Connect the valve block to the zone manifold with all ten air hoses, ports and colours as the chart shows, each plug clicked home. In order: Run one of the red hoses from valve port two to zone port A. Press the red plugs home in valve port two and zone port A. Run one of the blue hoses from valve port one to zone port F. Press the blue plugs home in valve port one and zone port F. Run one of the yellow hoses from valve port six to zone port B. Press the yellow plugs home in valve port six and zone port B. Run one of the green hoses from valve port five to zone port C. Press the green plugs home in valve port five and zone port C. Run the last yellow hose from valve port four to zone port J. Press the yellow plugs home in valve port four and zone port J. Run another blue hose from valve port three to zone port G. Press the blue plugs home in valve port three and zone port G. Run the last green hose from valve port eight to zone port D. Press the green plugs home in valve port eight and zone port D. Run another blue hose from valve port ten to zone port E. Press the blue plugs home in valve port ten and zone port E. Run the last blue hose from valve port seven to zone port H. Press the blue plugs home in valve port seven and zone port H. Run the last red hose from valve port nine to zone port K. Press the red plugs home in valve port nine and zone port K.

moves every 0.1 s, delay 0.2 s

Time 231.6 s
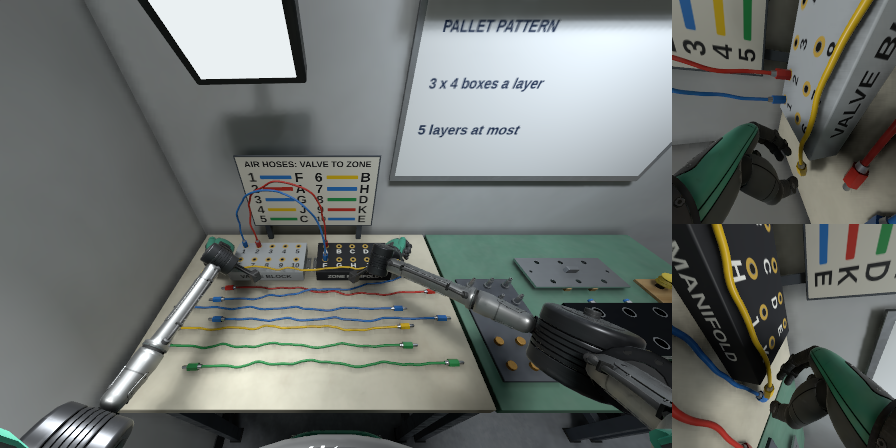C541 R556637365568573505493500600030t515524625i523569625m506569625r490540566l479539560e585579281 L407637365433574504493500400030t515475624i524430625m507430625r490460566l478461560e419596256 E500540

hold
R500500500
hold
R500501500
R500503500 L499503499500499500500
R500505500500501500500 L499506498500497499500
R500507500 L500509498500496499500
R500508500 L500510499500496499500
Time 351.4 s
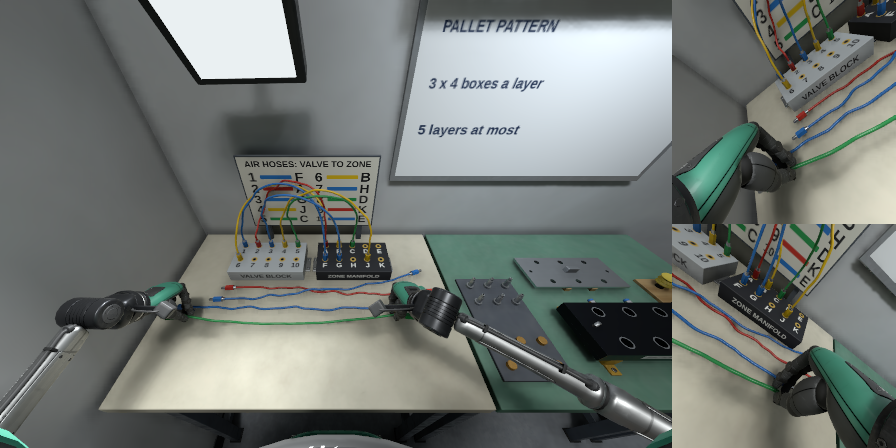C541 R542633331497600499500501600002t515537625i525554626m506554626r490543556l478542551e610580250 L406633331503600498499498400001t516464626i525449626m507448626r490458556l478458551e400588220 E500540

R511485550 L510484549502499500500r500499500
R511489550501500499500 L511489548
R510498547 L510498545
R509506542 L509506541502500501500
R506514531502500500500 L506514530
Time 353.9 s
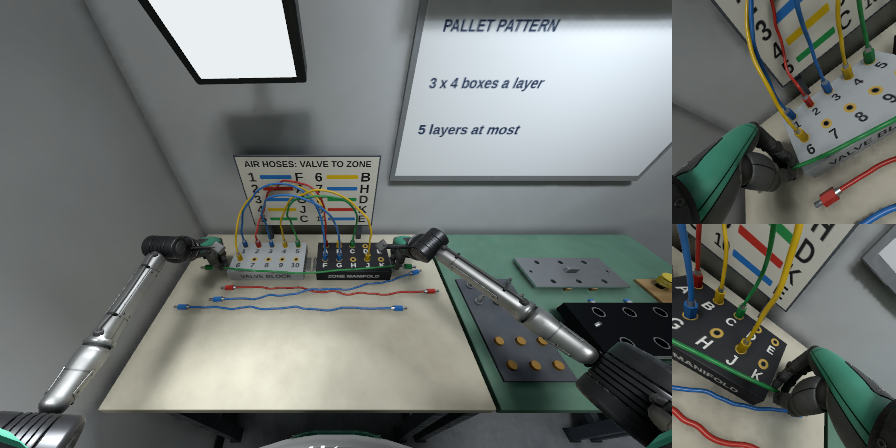C541 R549636364498600501500499600002t515537625i525553626m506554626r490543556l478542551e597582268 L413636363502600501500501400001t516464626i525449626m507448626r490457556l478458551e408591254 E500540

Rt501508497i499499499m500499498r500499502l500499501 Lt500491496i499501499m499500498r500501502l501501502
Rt500495499i499509500m500509499r500499504l501498505 Lt499503498i500488501m500490499r500501504l501501503
Rt500488499i499515500m499514499r500498508l500499506 Lt499511498i499482500m500484499r500502508l501502507
Rt500486499i499516499m500514499l500499504 Lt500513499i500482500m500485500r500501505l501502506
Ri500509500m500508500 Lt500510500i499488499m500491500
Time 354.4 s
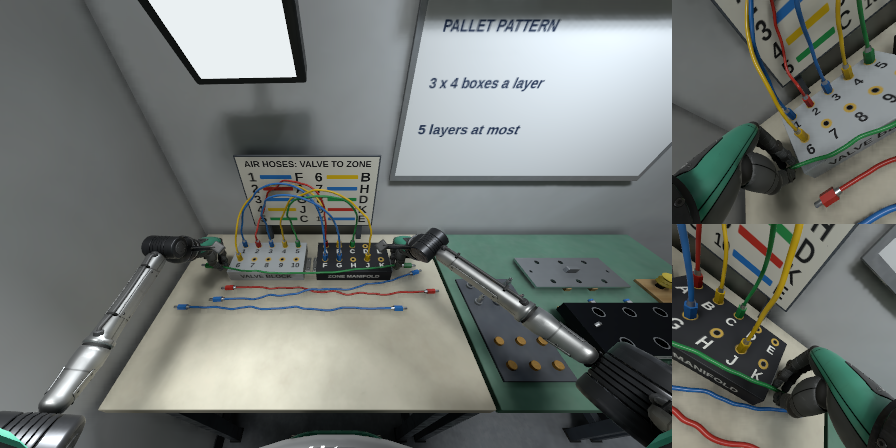C541 R549636364498600501500499600012t515534625i524561626m506561625r490541560l478540555e597582268 L413636363502600501500501400011t515466624i524441627m507439625r490458560l479459554e408591254 E500540

Rt500496500r500500502l500500502 Li500496499r500500502l500501502
Rr500500502 Lr500500502l500500502
hold
Rl501499502 Lr500500501
Lr500501501
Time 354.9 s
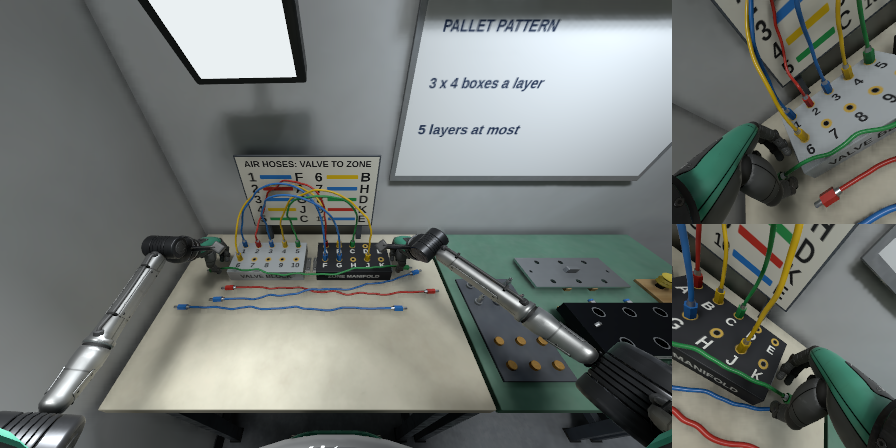C541 R549636364498600501500499600030t515524624i524570626m506570625r490540565l478540558e597582268 L413636363502600501500501400030t515476624i524430625m507430625r490459565l479461560e408591254 E500540

R500497500 L500497500
R500495500500500498500 L500495500500500501500
R501495500500500494500 L499495500500500506500
R502497500500500490500 L498498500500501510500
R502499500500499486500 L498500500500501514500
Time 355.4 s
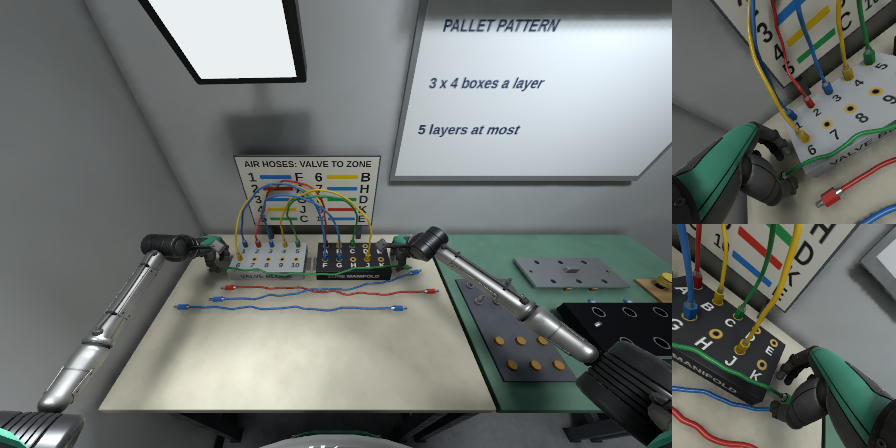C541 R549635364502600501500499600030t515524625i524570626m506570625r490540566l479539560e597582268 L413634363499600501500501400031t515476624i524430625m507430625r490460566l479461560e408591254 E500540

R502501501500499483500 L498502501500501516500
R502502501500499482500 L498503501500501517500
R503502501500499482500 L497503501500501517500
R503502500500498482500 L497503500501502517500
R503503500501498483500 L498503500501502517500
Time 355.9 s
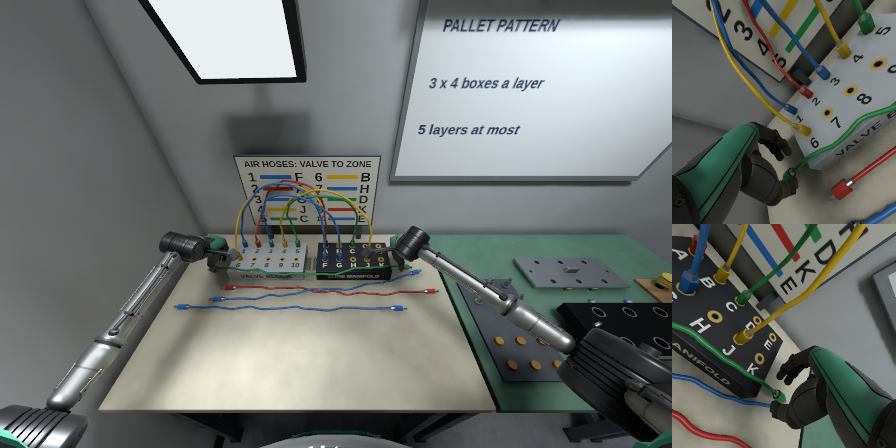C541 R552635364530595501498499600030t515524625i524570626m506570625r490540566l479539560e592582273 L410635363471596502498501400031t515476624i524430625m507430625r490460566l479461560e409591255 E500540

R502503500501499483500e490498510 L498503500500501517500
R503503500500499482500 L497503501500501517500
R503502501500499482500 L497504500500501517500
R503503500500499483500 L497505500500501516500
R502502500500499487500 L498504500500501513500
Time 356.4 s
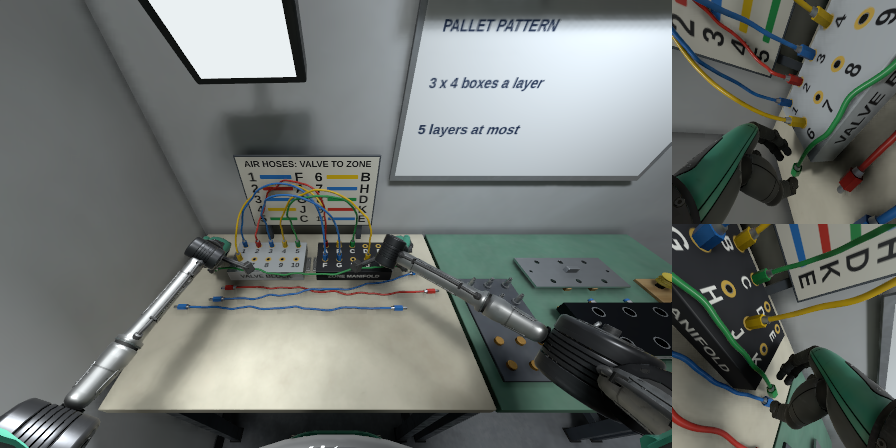C541 R555636365558581503495500600030t515524625i524570626m506570625r490540566l479539560e586581278 L408636364444583504495501400031t515476624i524430625m507430625r490460566l479461560e411592256 E500540

R502501500500499491500 L498502500500501509500
R501500500500499495500 L499500500500501505500
hold
hold
R500501500 L500500500
